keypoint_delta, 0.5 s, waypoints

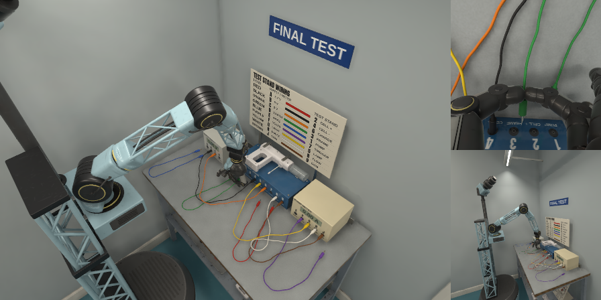R 3 1281 1079, -5 100 3, -69 -5 72, 0, tips 0 -13 158, 30 102 173, 0 7 161, -30 104 173. Camera 1326, -3 69 72, 100 4 0

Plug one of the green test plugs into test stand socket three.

R521514512515500496516502497t500508495i500492503m500488493r500504497
